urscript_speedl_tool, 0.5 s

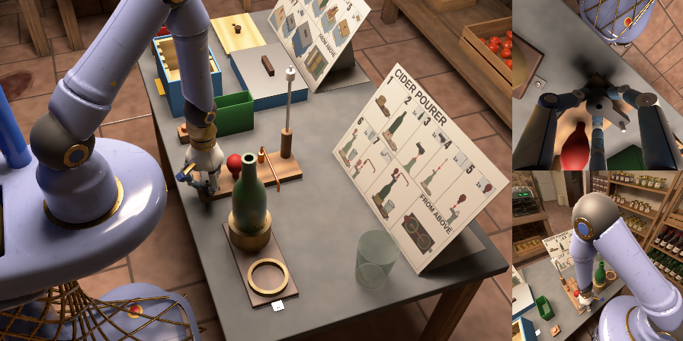R -120 1065 904, 0 100 0, -47 0 88, 30, tips 0 -20 146, 20 12 145, -22 12 145. Base. Camera 1107, 0 75 67, 100 0 0

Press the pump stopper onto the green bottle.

speedl(in_tool([-0.004, -0.013, -0.177, 0.00, 0.00, -0.01]), a=5)
rq_move(228)
set_thumb([0.000, 0.000, 0.000])
set_index([0.000, 0.000, 0.000])
set_middle([0.000, 0.000, 0.000])
set_base([0.000, 0.000, 0.000])
